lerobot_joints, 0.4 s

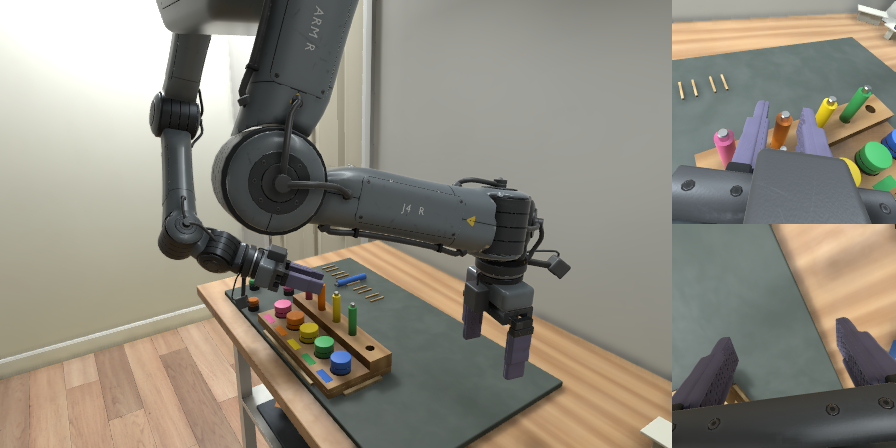R joints -28 3 13 108 -38 -76 -137, 245 -294 125, 2 0 -100, -26 -97 0, 94. L joints -13 28 -92 75 65 11 31, 144 67 114, 81 -47 -35, -50 -86 -1, 30. Torso joints 758. Base. Camera -260 -663 527, 50 80 -32, 85 -53 -1
{"right_j1.pos": -28.3, "right_j2.pos": 2.9, "right_j3.pos": 12.7, "right_j4.pos": 107.6, "right_j5.pos": -38.4, "right_j6.pos": -76.3, "right_j7.pos": -137.1, "right_grip.pos": 100, "left_j1.pos": -12.7, "left_j2.pos": 27.8, "left_j3.pos": -92.2, "left_j4.pos": 74.6, "left_j5.pos": 64.7, "left_j6.pos": 11.3, "left_j7.pos": 31.1, "left_grip.pos": 31, "t1.pos": 758.1, "forward.pos": 0.0, "left.pos": 0.0, "turn_left.pos": 0.0}

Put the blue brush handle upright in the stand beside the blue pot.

{"right_j1.pos": -28.3, "right_j2.pos": 2.6, "right_j3.pos": 12.9, "right_j4.pos": 107.8, "right_j5.pos": -38.6, "right_j6.pos": -76.6, "right_j7.pos": -137.2, "right_grip.pos": 100, "left_j1.pos": -5.5, "left_j2.pos": 39.4, "left_j3.pos": -99.8, "left_j4.pos": 95.6, "left_j5.pos": 62.3, "left_j6.pos": 0.1, "left_j7.pos": 7.8, "left_grip.pos": 31, "t1.pos": 756.8, "forward.pos": 0.0, "left.pos": 0.1, "turn_left.pos": 0.0}
